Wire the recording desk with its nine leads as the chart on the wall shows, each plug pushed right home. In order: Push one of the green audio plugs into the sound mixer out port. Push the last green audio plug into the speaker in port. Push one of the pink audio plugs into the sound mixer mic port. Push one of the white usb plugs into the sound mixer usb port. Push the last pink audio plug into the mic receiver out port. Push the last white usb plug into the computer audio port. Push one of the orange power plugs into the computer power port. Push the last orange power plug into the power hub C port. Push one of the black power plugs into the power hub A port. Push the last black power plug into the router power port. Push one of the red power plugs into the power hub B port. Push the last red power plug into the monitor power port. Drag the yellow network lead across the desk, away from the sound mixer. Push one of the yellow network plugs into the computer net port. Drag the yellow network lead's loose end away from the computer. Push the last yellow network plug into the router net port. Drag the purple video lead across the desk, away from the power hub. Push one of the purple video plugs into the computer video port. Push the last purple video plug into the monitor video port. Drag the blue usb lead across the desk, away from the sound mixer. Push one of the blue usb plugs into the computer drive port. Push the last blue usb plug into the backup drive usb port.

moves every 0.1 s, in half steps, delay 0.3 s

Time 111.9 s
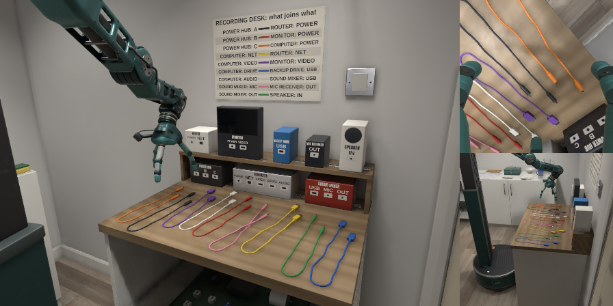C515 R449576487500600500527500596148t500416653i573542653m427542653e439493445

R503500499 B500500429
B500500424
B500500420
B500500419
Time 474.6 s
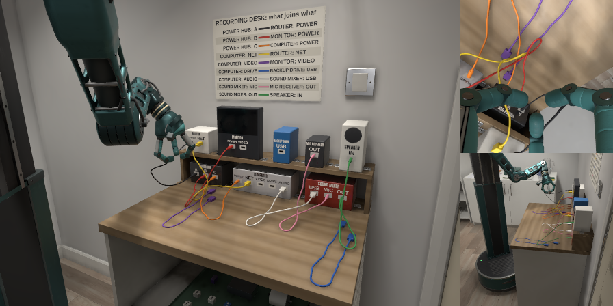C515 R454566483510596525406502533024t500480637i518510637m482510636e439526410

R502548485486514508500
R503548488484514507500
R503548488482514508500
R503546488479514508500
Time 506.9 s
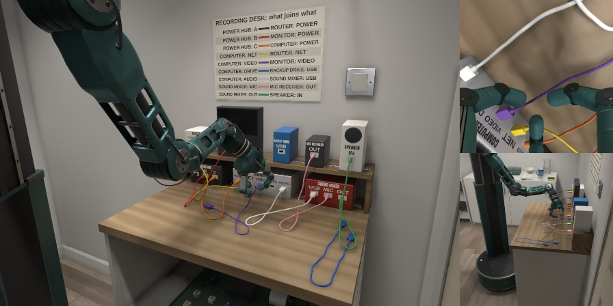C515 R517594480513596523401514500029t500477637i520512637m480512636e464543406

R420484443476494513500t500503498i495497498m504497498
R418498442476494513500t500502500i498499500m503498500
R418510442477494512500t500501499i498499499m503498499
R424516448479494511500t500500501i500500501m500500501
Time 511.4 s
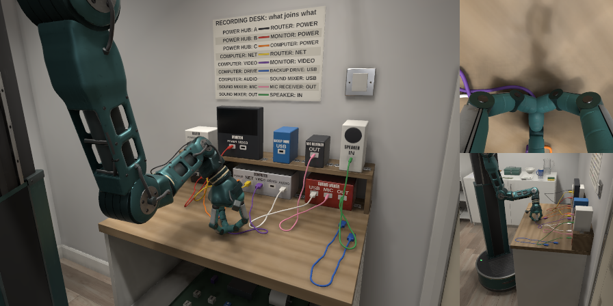C515 R493607435500600500403500523000t500494636i505503636m493504634e450555377

R460500450497512501500
R468500460499510502500
R483500478
hold
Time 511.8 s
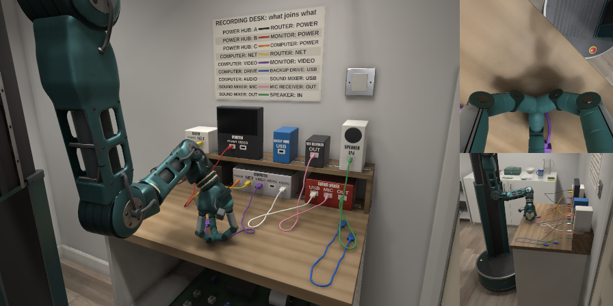C515 R486607426500600500405500530000t500494636i505503636m493504634e446556369

hold
hold
hold
Ri483490485m513493489
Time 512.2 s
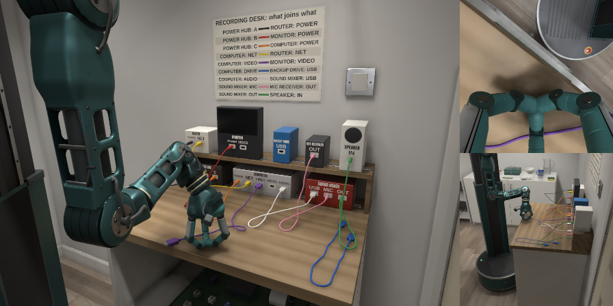C515 R482606420500600500406500534000t500494636i505503636m493504635e444556364

Rt500507494i489494490m508495493
Rt500495498i502501496m498501498
Rt500487501i511506500m492505502
Rt500487502i512507501m491505503
Rt500491502i509505502m493504503
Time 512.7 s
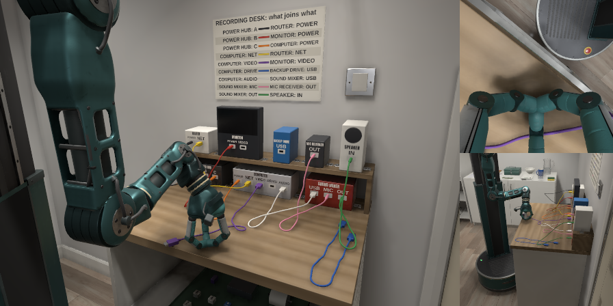C515 R482606420499600500406499534000t500493635i506503636m492504634e444556364

Rt500497500
hold
hold
R500490500t500501500i499500500
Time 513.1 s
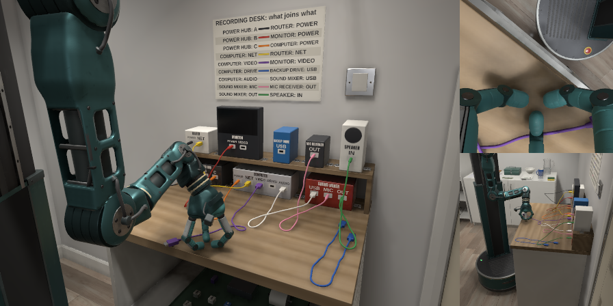C515 R482606420499600500406499534022t500480637i517510637m484509637e444556364

R500478500
R500466500
R499456502
R499442502
R500436500
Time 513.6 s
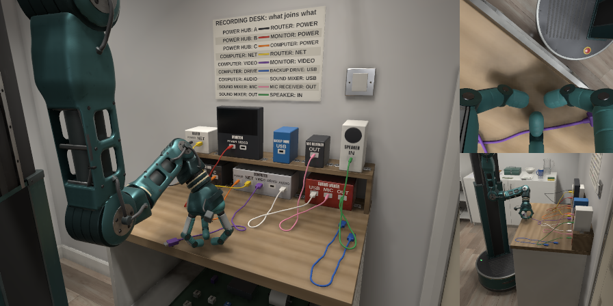C515 R482604420499600500406500534021t500481637i516509637m484509637e444556365

R501458498
R500484500
hold
hold
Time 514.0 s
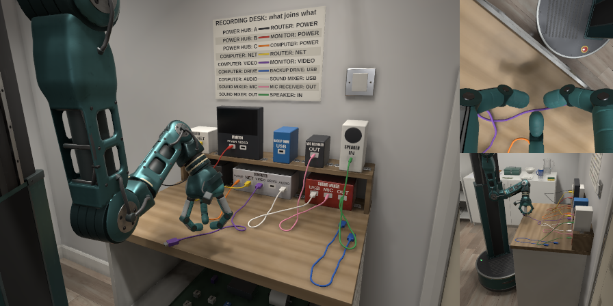C515 R482592420500600500406500534021t500481637i516509637m484509637e445556367

R500500500
R502490501e501490503
R502474501e502474501
R500458500e501460503
R498448499e501456503
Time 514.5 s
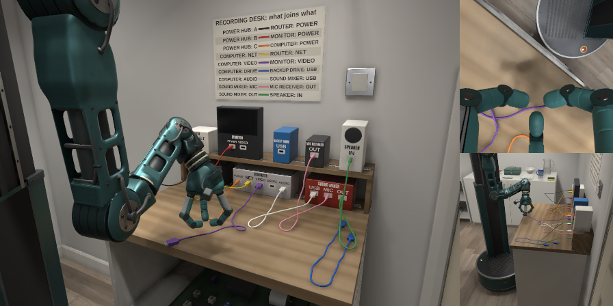C515 R482591420499600500406499534021t500481637i516509637m484509637e446556368

R500448500e501456503
R500454500e501456503
R500466500e499456497
R500482500e499470495
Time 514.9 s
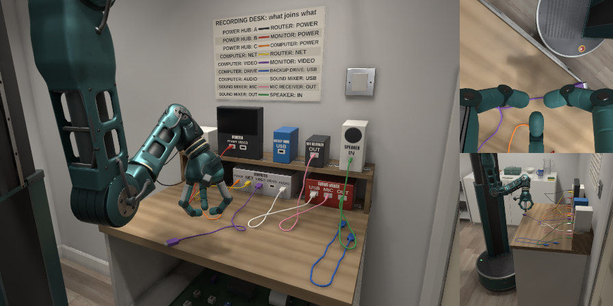C515 R482582420499600500406499534021t500481637i516509637m484509637e446550368

hold
hold
hold
hold
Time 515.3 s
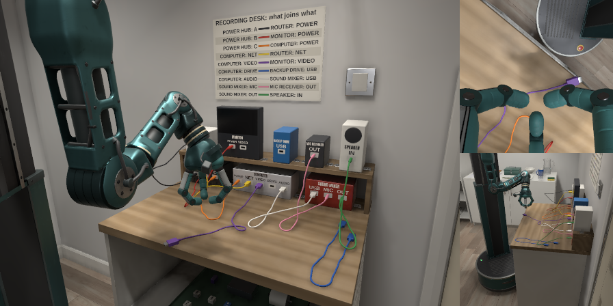C515 R482576420499600500406500534021t500481637i516509637m484509637e445541368

R498504511509510501500t500498500i502501500m498501500
R494510522519520504500t500493500i506503500m494503500
R494512526523524504500
R495508527523524504500
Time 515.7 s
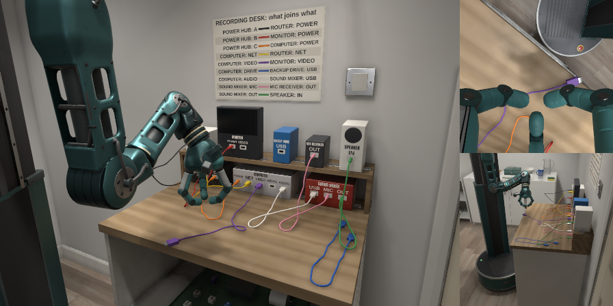C515 R482577421499600502407499536022t500481637i517510637m483510637e445541368

R495506527523524504500
R495506527524526507500
R496506526522526506500
R497504524521526508500
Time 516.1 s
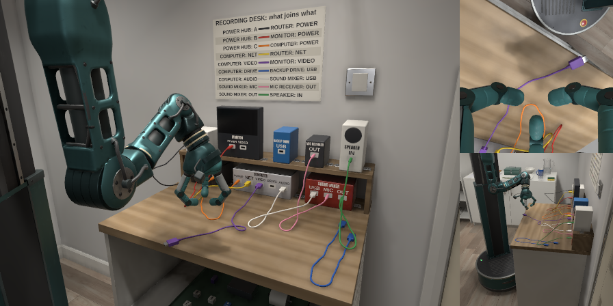C515 R481579427498598518415489551034t500474637i522513637m478513637e445541367

R498504522521526508500
R498502522521528508500
R499502521519528507500
R500502519519528507500
